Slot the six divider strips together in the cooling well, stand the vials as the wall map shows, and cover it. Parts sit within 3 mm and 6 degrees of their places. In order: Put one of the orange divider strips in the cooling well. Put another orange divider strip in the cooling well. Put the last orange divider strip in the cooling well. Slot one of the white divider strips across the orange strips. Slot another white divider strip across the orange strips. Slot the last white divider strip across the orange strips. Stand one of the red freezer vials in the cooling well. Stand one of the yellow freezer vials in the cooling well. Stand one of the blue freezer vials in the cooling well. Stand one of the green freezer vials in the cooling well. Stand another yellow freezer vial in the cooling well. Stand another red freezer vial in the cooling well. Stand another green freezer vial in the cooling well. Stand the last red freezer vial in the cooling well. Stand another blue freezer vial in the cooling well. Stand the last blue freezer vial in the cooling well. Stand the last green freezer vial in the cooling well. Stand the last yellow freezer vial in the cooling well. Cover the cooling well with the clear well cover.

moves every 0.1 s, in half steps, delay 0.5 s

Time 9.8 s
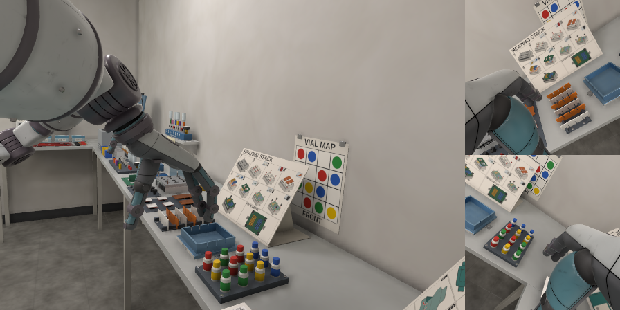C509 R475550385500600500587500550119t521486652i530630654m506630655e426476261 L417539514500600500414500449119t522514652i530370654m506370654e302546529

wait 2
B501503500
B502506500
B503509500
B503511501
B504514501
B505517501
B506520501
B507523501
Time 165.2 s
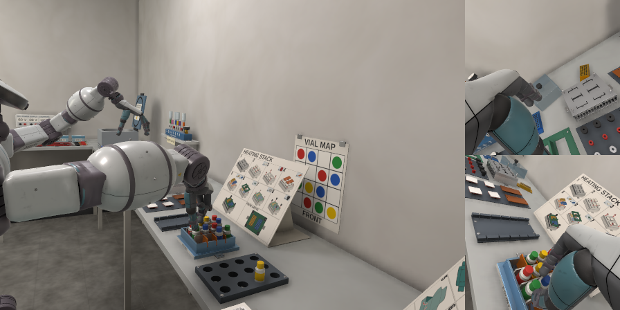C509 R481587474501599510531490594014t521534653i523582655m509555590e401538358 L377539647500600500416500445119t522514652i530370654m506370654e261546656

R577512424500500500500
R577520424
R575522424502500499500
R572524429
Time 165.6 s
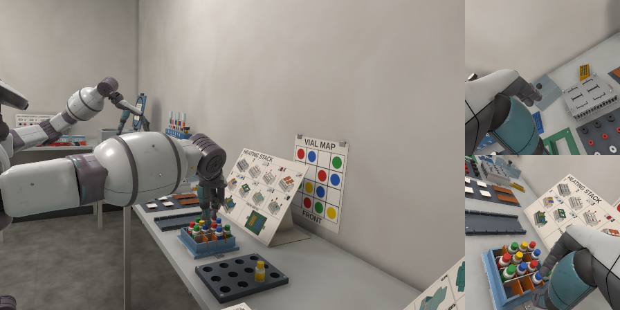C509 R492580462500599511531490594014t521534653i523582655m509555592e402537359 L377539647500600500416500445119t522514652i530370654m506370654e261546656

R566524436e528498531
R555522447
R541518458
R527512473
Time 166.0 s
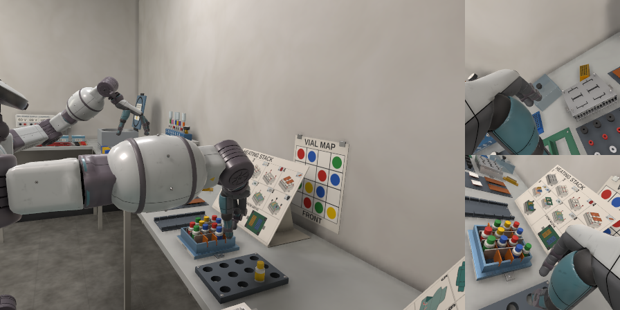C509 R510583444500599511531489594014t521534653i523582655m509555592e406534364 L377539647500600500416500445119t522514652i530370654m506370654e261546656

R516508485
hold
R501500497
hold
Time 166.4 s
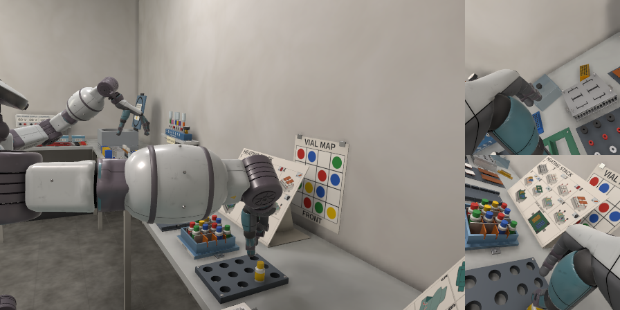C509 R522588432500599512531488594014t521534653i523582655m509555592e411533370 L377539647500600500416500445119t522514652i530370654m506370654e261546656

hold
R500518500
R500532500502502499500
R499536498
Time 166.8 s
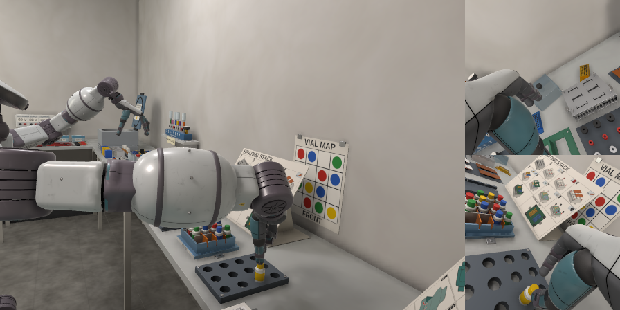C509 R525589429500599512531489594014t521534653i523582655m509555592e413533372 L377539647500600500416500445119t522514652i530370654m506370654e261546656

R499526498
R500514500
hold
hold
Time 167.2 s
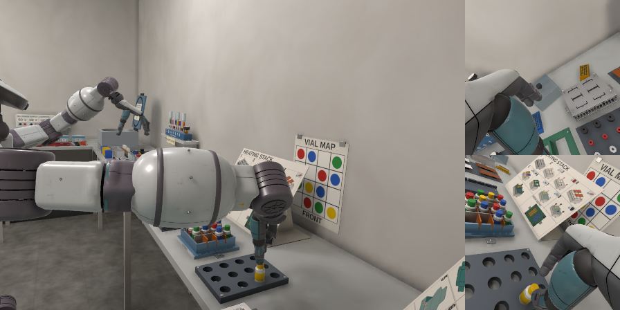C509 R525591429500599512531489594014t521534653i523582655m509555592e413534371 L377539647500600500416500445119t522514652i530370654m506370654e261546656

Rt500501500i500497500
Rt500504500i500494500
Rt500504500i501494500
Rt500504500i501493500m500499501
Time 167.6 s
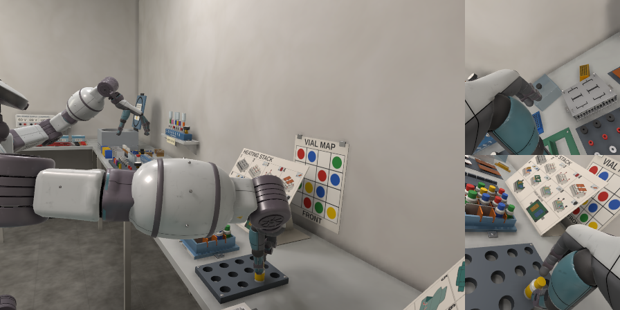C509 R525596428501599513532488594014t521534653i523582655m509555592e412535371 L377539647500600500416500445119t522514652i530370654m506370654e261546656

Rt500504500i501494500
Rt500504500i501494500
Rt500502499i500496498m500500499
Rt501506498i501492497m500500497
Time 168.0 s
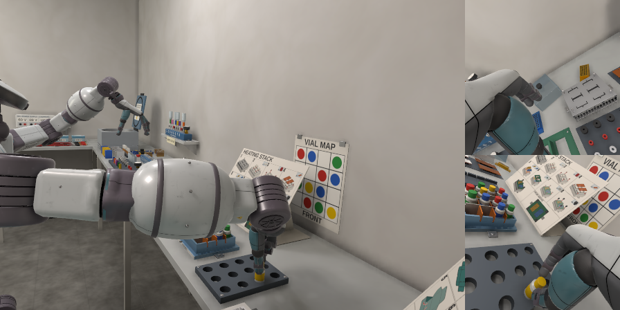C509 R525596428501599513532488594008t522537653i523577655m509555592e412535371 L377539647500600500416500445119t522514652i530370654m506370654e261546656

Rt501511497i502489496m500499496
Rt501512497m500500496
R500498500t501512497i502489497m500500496
R500486500m500500496
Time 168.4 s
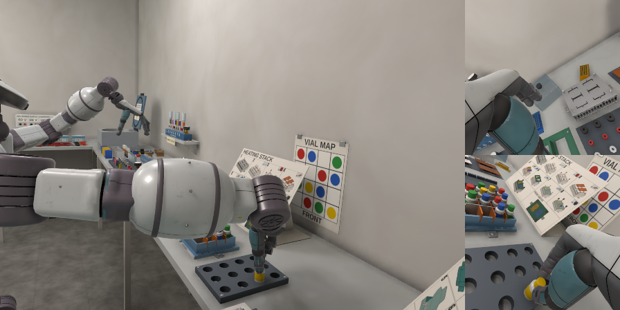C509 R525595429501599513532488594005t521539654i524573656m509554593e412535371 L377539647500600500416500445119t522514652i530370654m506370654e261546656

R500470500m500500496
R497448503i501489496m500500496
R492430509
R477414522t502512497m500500496
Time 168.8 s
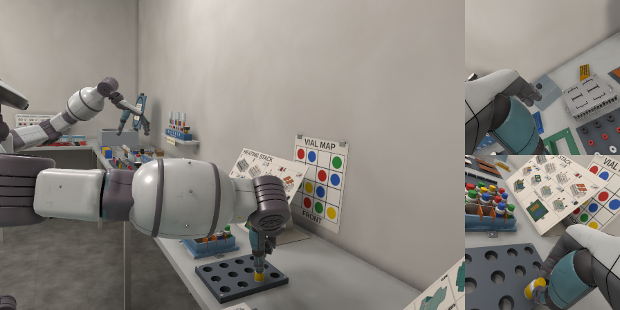C509 R525596428501599513532488594003t521539653i525572655m509554588e412535371 L377539647500600500416500445119t522514652i530370654m506370654e261546656

R463410535
R445422551
R432444563m500501498
R421468570
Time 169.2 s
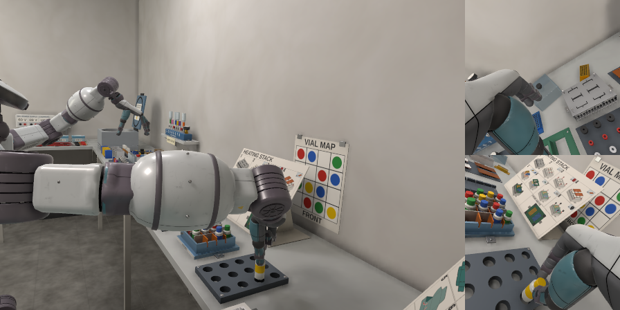C509 R524586429501599513532488594003t521539653i524572655m509554583e412533370 L377539647500600500416500445119t522514652i530370654m506370654e261546656

R419484576500498500500
R417500578
R417510578
R422518572
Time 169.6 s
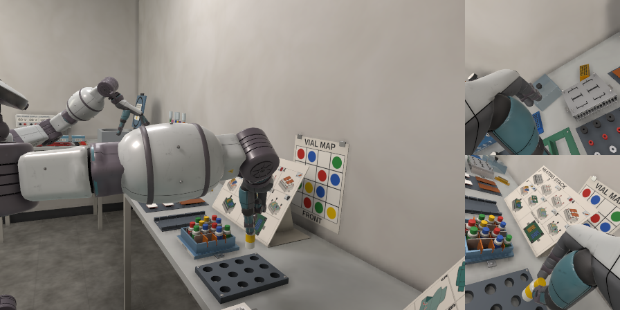C509 R514571439501599512532488594003t521539653i524572655m509554580e407531365 L377539647500600500416500445119t522514652i530370654m506370654e261546656

R428520564
R441522554
R454518541
R471514528
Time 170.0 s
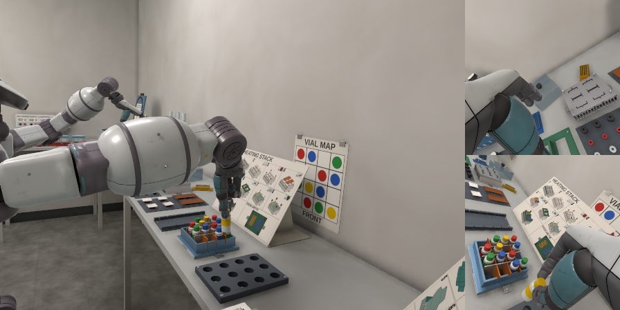C509 R498570455502599512531488594004t521539653i524572655m509555579e402535359 L377539647500600500416500445119t522514652i530370654m506370654e261546656

R482508516
R494504506
hold
hold
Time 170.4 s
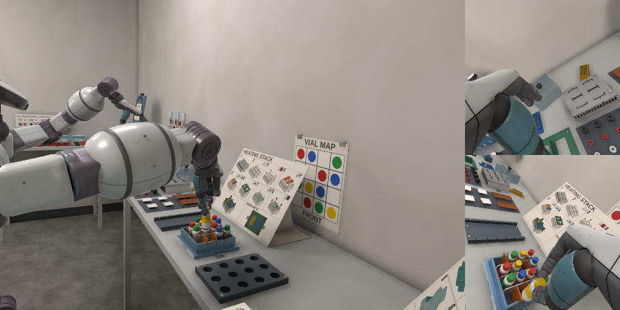C509 R485574466502599512531488594004t521539653i524572655m509555579e400538357 L377539647500600500416500445119t522514652i530370654m506370654e261546656

R501516502497500503500
R501530504493500504500
R501544504492500502500
R501550502
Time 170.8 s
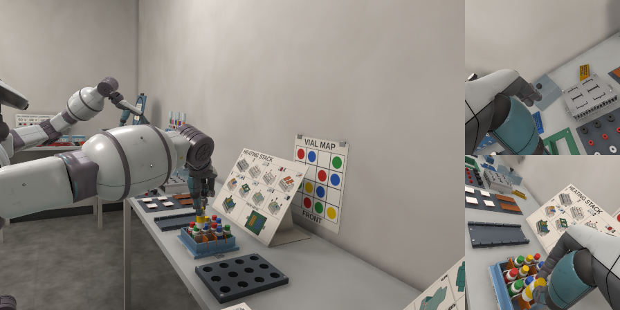C509 R483575468501599513531488594004t521539653i524572655m509555579e399538357 L377539647500600500416500445119t522514652i530370654m506370654e261546656

R500552500
R499550498
R499540498
R500530500
R500516500
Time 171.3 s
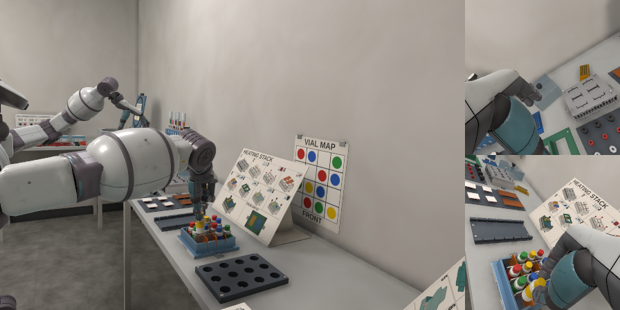C509 R483581469499600509531492595004t521539653i524572655m509555579e401538358 L377539647500600500416500445119t522514652i530370654m506370654e261546656

R500508500t502509498i501492498
R500504500t500503499i500497499
Rt500499500i500501500
R500502500
